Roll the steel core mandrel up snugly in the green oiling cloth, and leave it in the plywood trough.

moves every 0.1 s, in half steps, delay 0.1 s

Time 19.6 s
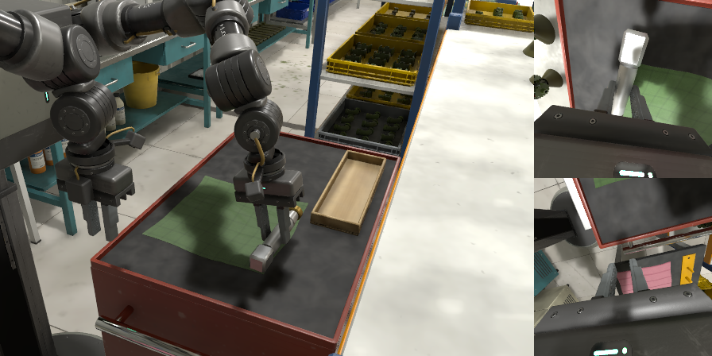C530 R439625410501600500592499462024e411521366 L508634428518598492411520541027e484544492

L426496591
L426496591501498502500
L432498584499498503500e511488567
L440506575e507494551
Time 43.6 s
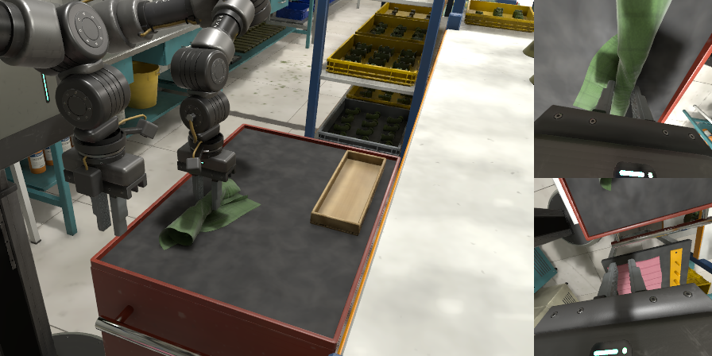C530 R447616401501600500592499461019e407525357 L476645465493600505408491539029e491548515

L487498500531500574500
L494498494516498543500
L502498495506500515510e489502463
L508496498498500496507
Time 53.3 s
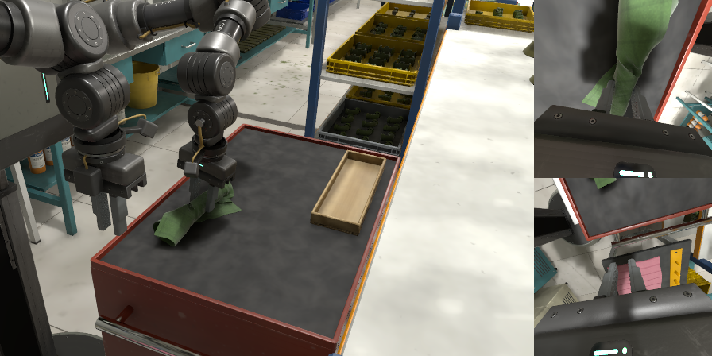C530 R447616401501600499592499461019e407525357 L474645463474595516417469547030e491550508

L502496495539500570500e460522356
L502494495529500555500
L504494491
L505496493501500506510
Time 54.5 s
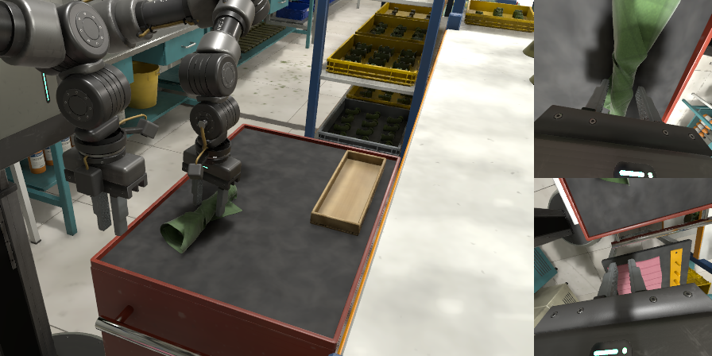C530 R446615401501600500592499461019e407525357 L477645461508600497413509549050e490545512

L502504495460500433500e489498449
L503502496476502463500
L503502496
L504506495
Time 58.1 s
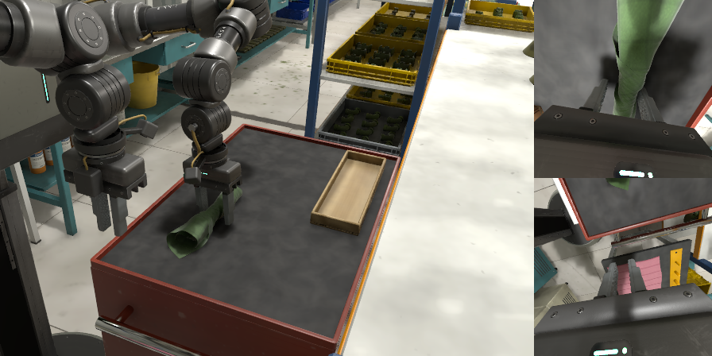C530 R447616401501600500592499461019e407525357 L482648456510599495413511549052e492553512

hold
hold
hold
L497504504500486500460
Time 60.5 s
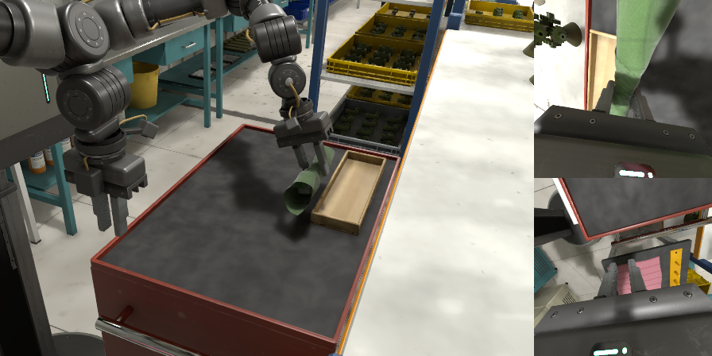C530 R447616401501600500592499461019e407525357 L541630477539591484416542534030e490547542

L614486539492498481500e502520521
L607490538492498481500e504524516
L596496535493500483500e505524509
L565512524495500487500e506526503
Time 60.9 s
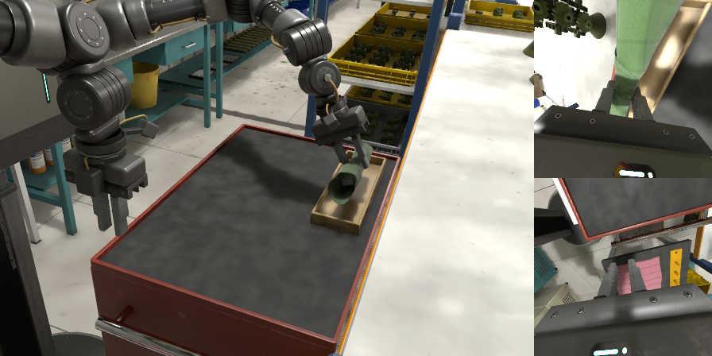C530 R447616401501600500592499461019e407525357 L563630485550584480422554531030e491552545

L533526512e506526499
L507518501e504518500
Le502504499
hold
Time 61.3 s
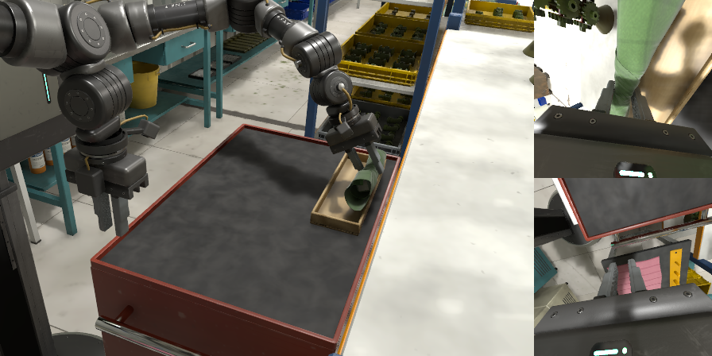C530 R447616401501600500592499461019e407525357 L568634487552583479423556531030e492556545

hold
L496494500499500498500
hold
hold
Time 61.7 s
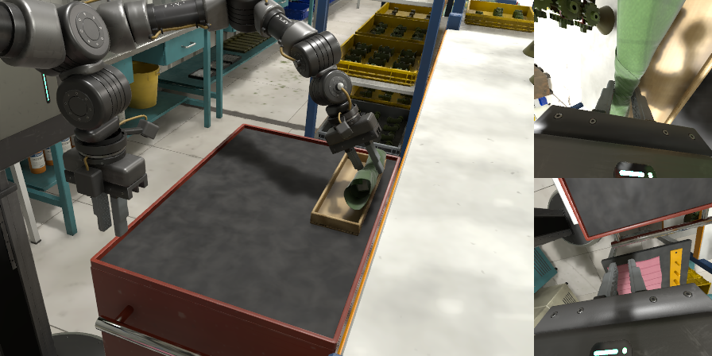C530 R447616401501600500592499461019e407525357 L568634487552583479423556531030e492556545

hold
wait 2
L491502500497502495500
L486514503496502493500
L477522508496502493500
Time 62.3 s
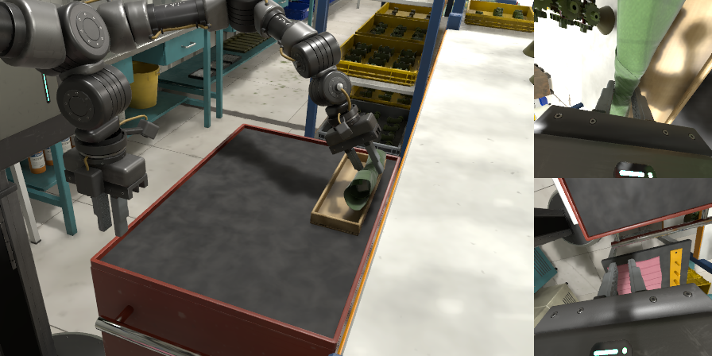C530 R447616401501600500592499461019e407525357 L567635486554582478425558531030e492558547

L476520510e497528533
L473518510503500505500
L472518511507500517500
L474514507513500529500
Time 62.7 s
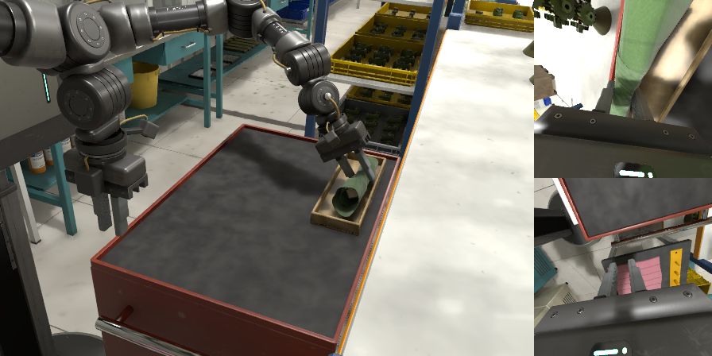C530 R447616401501600500592499461019e407525357 L564641488554581478425558531030e492561551

L475514509516500539500
L482508505515500537500
L488506504514500531500
L492500502508498519500
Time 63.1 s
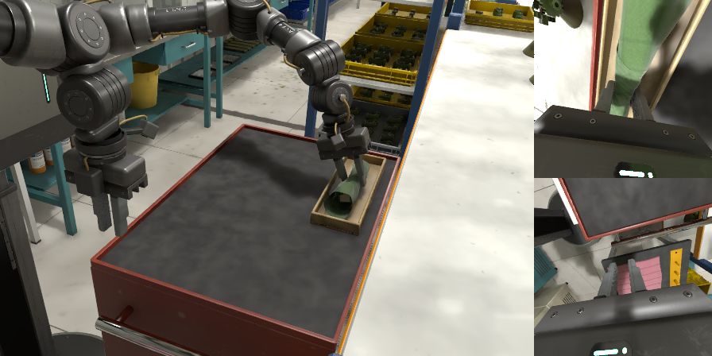C530 R447616401501600500592499461019e407525357 L559645490530595487413533536030e494560536

hold
hold
hold
hold
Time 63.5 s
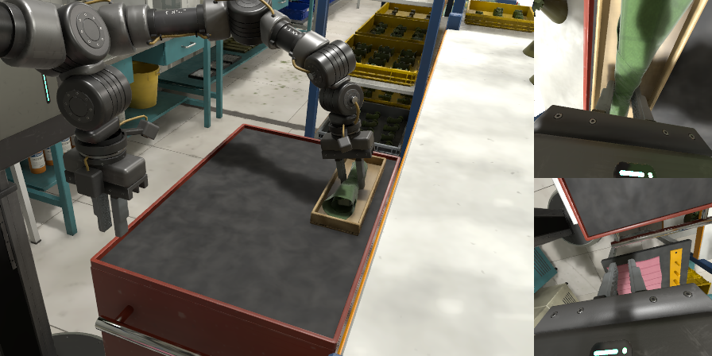C530 R447616401501600500592499461019e407525357 L559645490525596490411527536030e494560533

L499494498500500500500
L499498498500500500512
hold
L497494499
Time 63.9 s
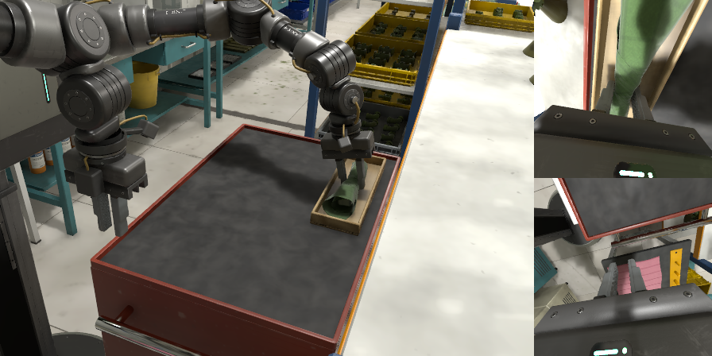C530 R447616401501600500592499461019e407525357 L559645490525596490411526536030e494561533

L496492502
L495488503
L493474504
L487458505500500500518
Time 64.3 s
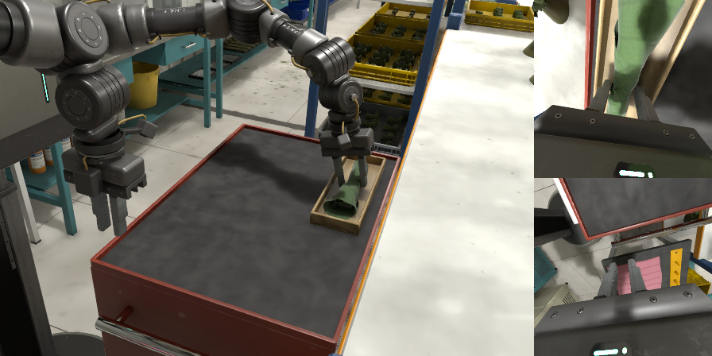C530 R447616401501600500592499461019e407525357 L558643490525596490411527536042e494559534

L478438510
L466428513
L450422520e479444550
L434426526e475444559
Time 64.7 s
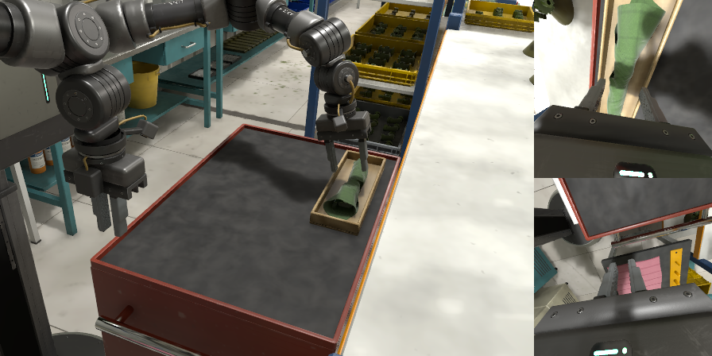C530 R447616401501600500592499461019e407525357 L553631492525596490411527536060e491550542

L432430530
L435438528
L448450521
L463466515
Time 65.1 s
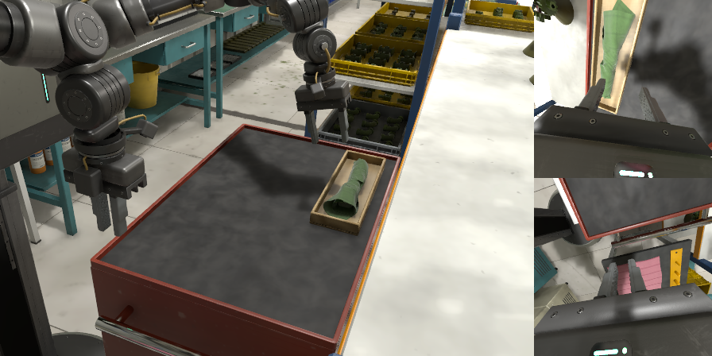C530 R447616401501600500592499461019e407525357 L541618497526596490411528536060e487543552

L480482506
L492494502
hold
L500500500
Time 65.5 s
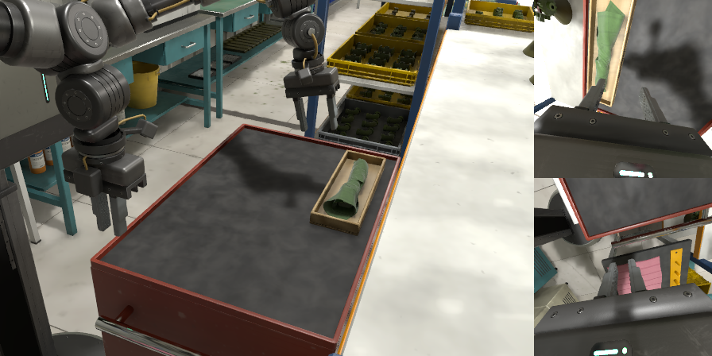C530 R447616401501600500592499461019e407525357 L536613499525596490411527536060e484540556

hold
hold
hold
hold
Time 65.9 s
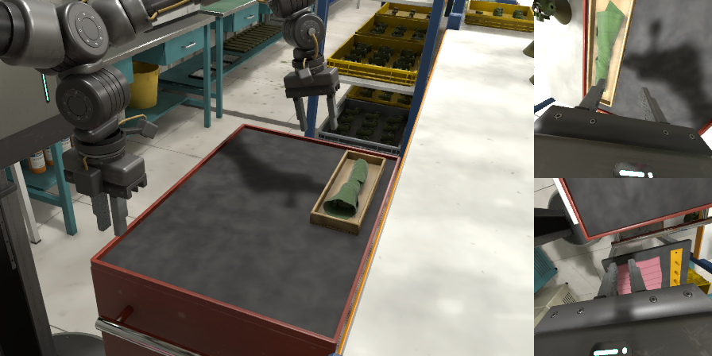C530 R447616401501600500592499461019e407525357 L536613499525596490411527536060e484540556

hold
hold
hold
hold
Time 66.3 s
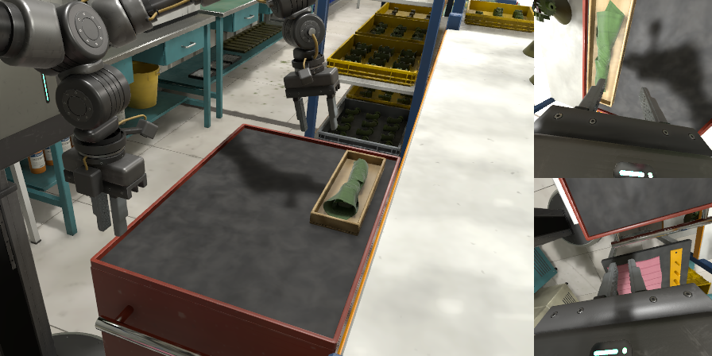C530 R447616401501600500592499461019e407525357 L536613499525596490411527536060e485540556

done
